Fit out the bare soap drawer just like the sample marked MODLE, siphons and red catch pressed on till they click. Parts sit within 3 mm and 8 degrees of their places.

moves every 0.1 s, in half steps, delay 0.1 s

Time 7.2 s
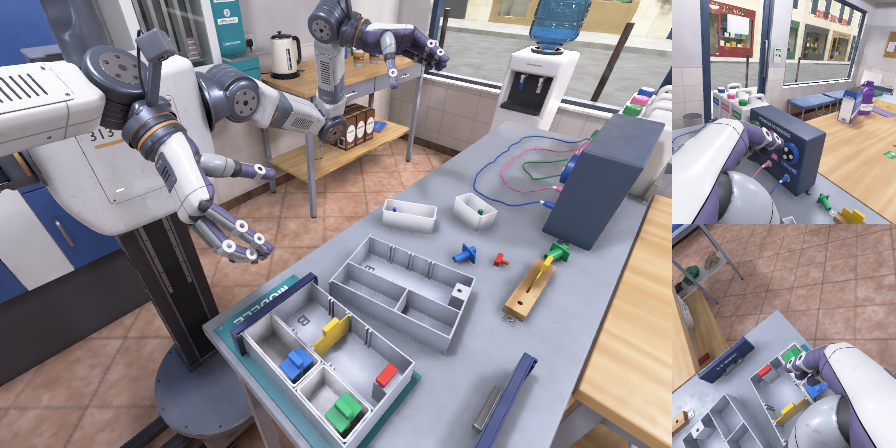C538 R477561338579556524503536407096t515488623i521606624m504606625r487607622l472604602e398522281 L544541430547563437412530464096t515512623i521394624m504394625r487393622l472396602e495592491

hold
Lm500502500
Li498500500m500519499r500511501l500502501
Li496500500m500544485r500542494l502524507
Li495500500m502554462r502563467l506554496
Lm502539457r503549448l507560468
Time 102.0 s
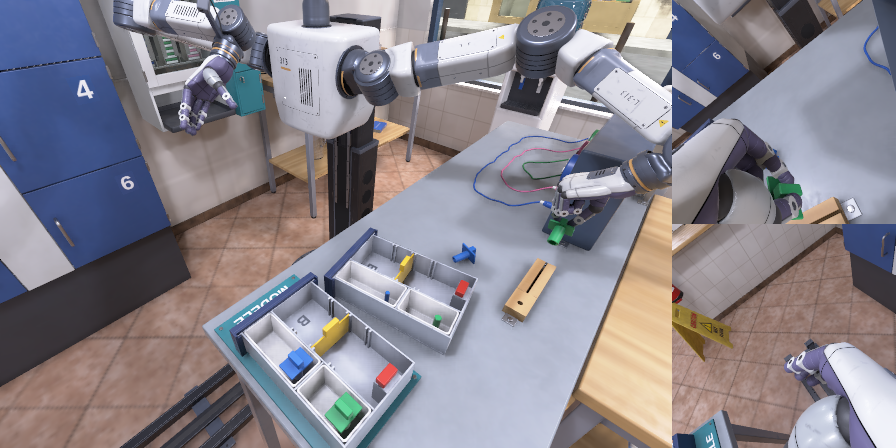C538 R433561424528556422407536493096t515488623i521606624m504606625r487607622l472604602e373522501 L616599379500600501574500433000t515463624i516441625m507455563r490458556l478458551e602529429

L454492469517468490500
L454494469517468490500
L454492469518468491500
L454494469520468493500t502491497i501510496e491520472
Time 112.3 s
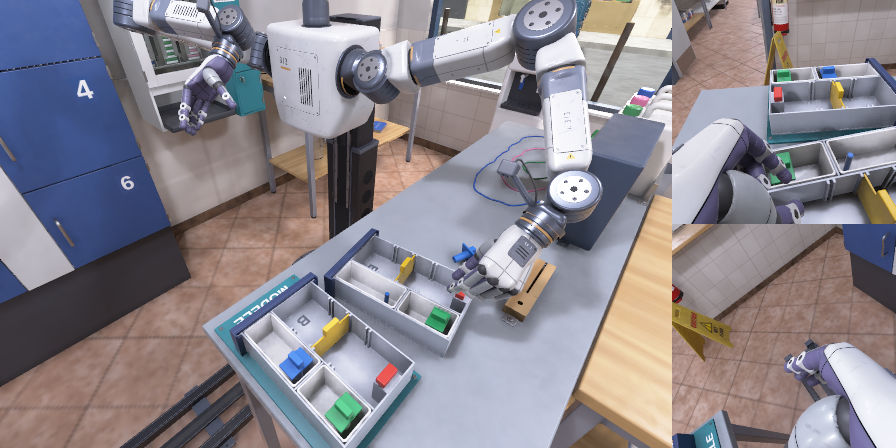C538 R433561424528556422407536493096t515488623i521606624m504606625r487607622l472604602e373522501 L555608350451584525548502588008t515469624i515436626m507457574r490460566l479461559e598523424

L548500571502468513500e527490587
L545500567502468513500
L542502563502468513500
L539504559501466512500
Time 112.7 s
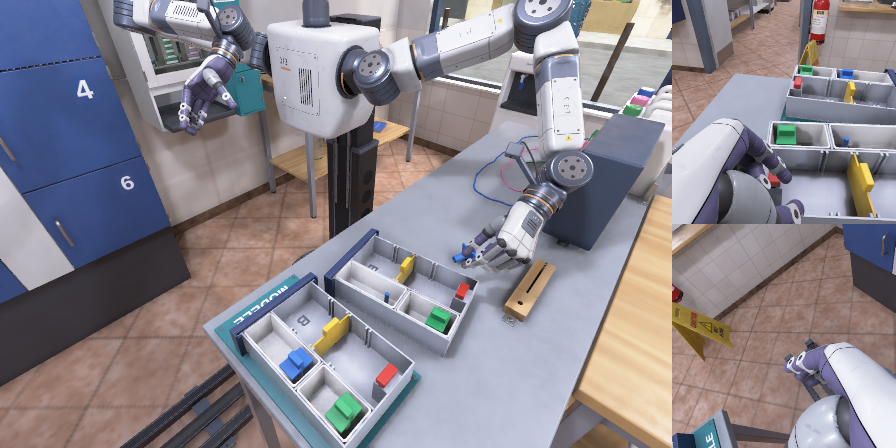C538 R433561424528556422407536493096t515488623i521606624m504606625r487607622l472604602e373522501 L565608364439578513526505596008t515469624i515436626m507457574r490460566l479461559e603520442

L537506557503466510500
L536508555503466510500
L535510554503468510500
L533516550501468512500
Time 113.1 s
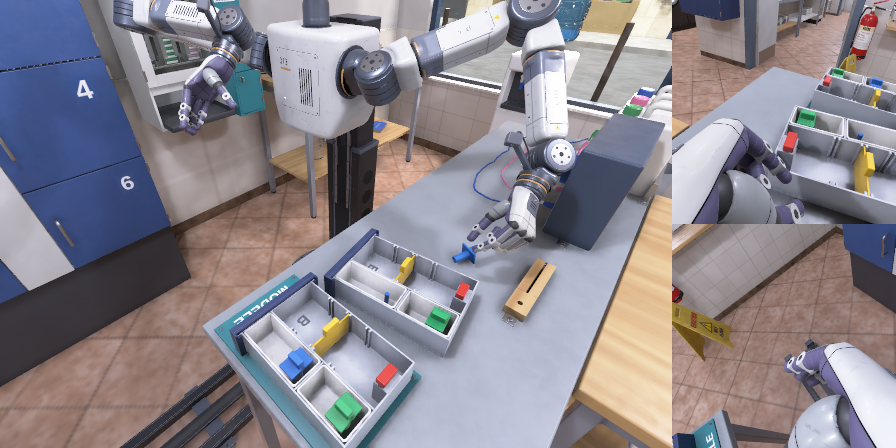C538 R433561424528556422407536493096t515488623i521606624m504606625r487607622l472604602e373522501 L573609375431573498501505600008t515469624i515436626m507457574r490460566l479461559e606520459

L531522549503466510500
L527532547504468512500e501518552
L527540542503472510500e500506523
L518544527503480508500e504508499
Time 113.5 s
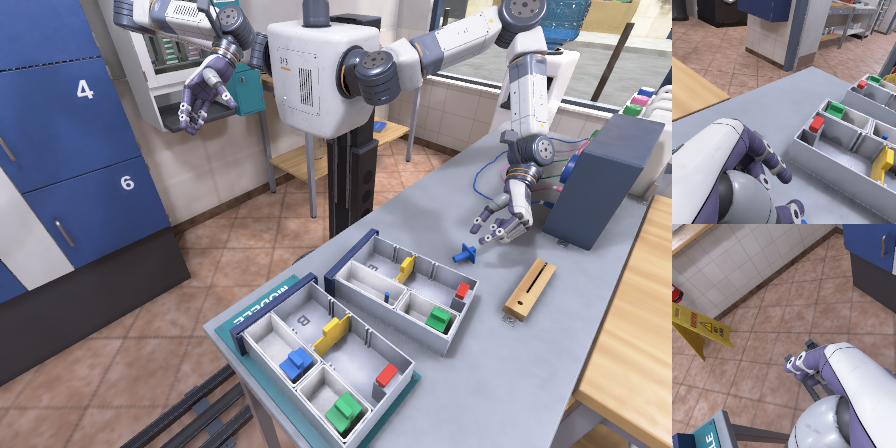C538 R433561424528556422407536493096t515488623i521606624m504606625r487607622l472604602e373522501 L578612384428568483480503598008t515469624i515436626m507457574r490460566l479461559e607524474

L511542514502488503500e507516492
L504526505e506512491
L501510502
hold
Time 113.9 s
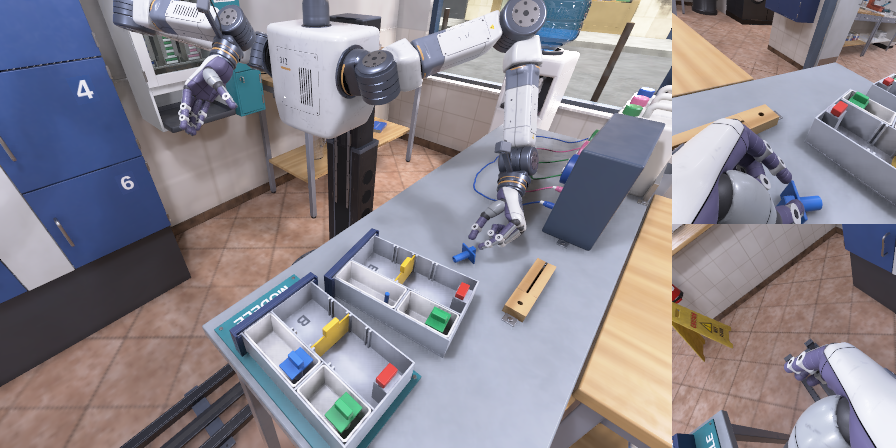C538 R433561424528556422407536493096t515488623i521606624m504606625r487607622l472604602e373522501 L582621389428564475467500594008t515469624i515436626m507457574r490460566l479461559e608527473

hold
hold
L499506498
L497512500e503504490
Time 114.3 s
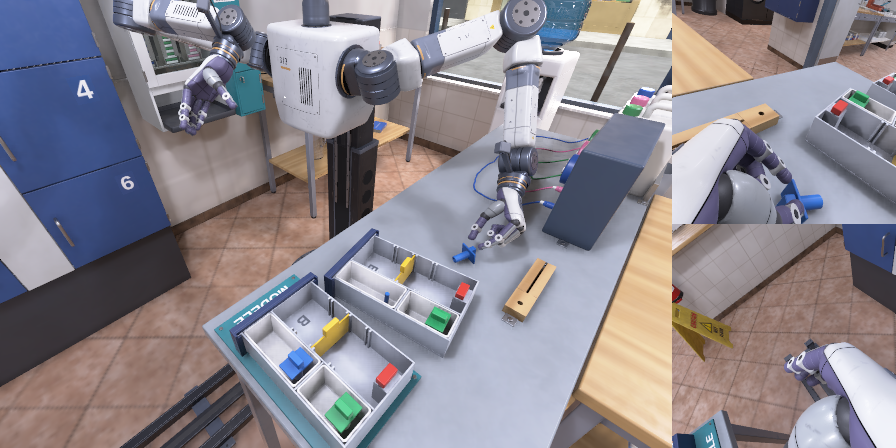C538 R433561424528556422407536493096t515488623i521606624m504606625r487607622l472604602e373522501 L582621389428565475468500595008t515469624i515436626m507457574r490460566l479461559e608527473

L497522500e505508484
L500528500502498499500e505510476
L500530500e506512478
L500524500e505512484
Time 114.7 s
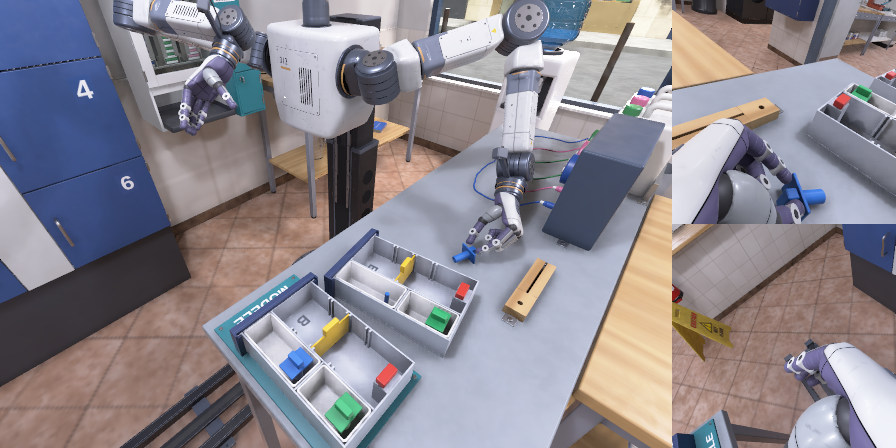C538 R433561424528556422407536493096t515488623i521606624m504606625r487607622l472604602e373522501 L581625389428565475467500594008t515469624i515436626m507457574r490460566l479461559e609529470

L500514500e503508488
Le501502494
hold
hold
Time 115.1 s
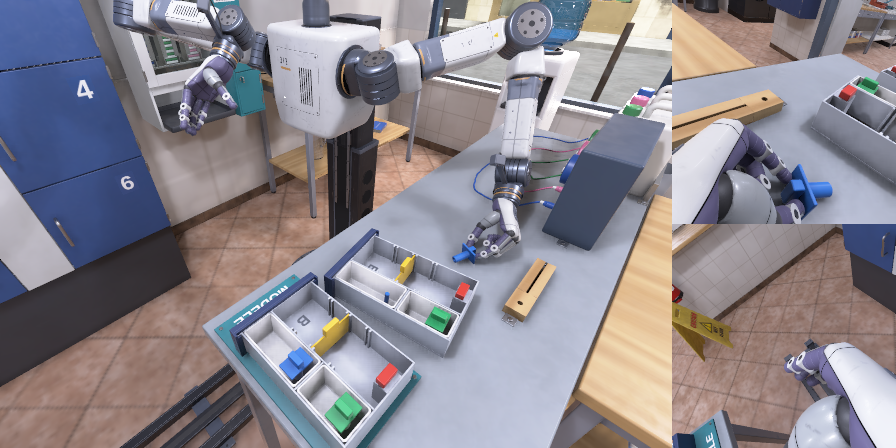C538 R433561424528556422407536493096t515488623i521606624m504606625r487607622l472604602e373522501 L581628389428565475467500594008t515469624i515436626m507457574r490460566l479461559e609530467

Lt500497501i501506500
hold
Lt500496500i501507500
Lt500494500i501506500
Lt500498499i500503499
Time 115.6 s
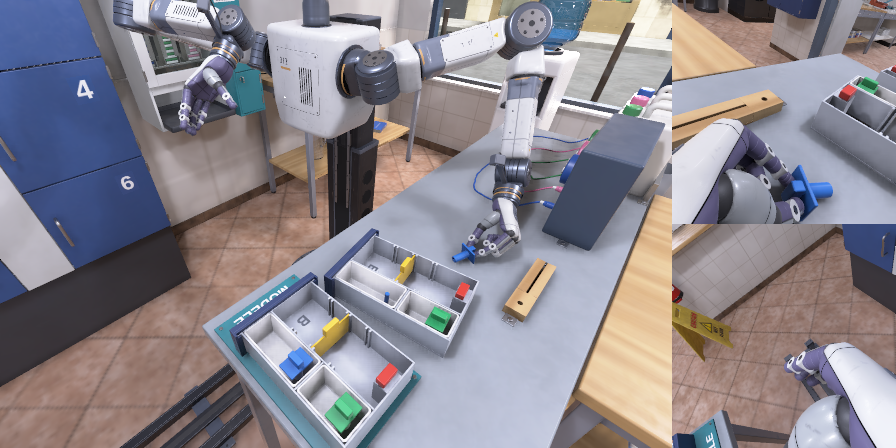C538 R433561424528556422407536493096t515488623i521606624m504606625r487607622l472604602e373522501 L581628389428565475467499594003t515467625i516441626m507457574r490460566l479461559e609530467

Lt501494498i501507497m500500499r500500499
Lt501489496i502511495m500500497r500500497l500500497
Lt501487496i502512496l501500497
L500492500m500500497r500500497
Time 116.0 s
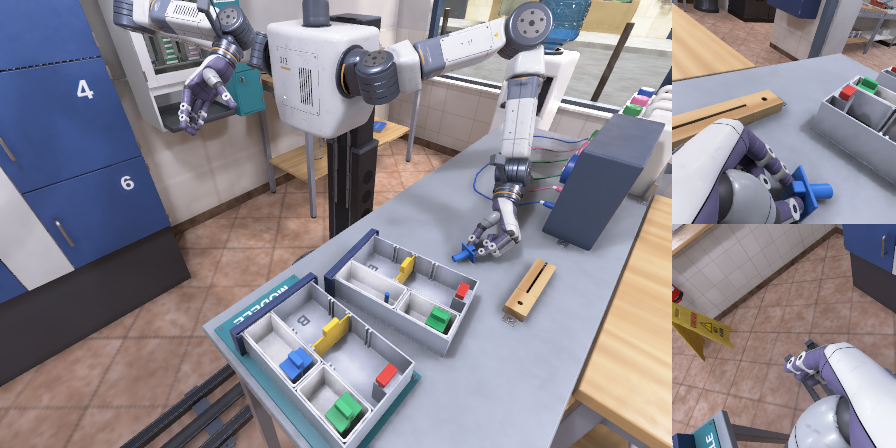C538 R433561424528556422407536493096t515488623i521606624m504606625r487607622l472604602e373522501 L581628389428565475467499594001t515466625i516443626m507456573r490460565l479461559e609530467

L500478500m500500497r500500497l501499498e492472486
L499462498500502500500m500500497l501499498e484448472
L495446496500504497500m500500497r500500497l500500498e474428462
L486432491501506492500m500500497l500500498e460408453
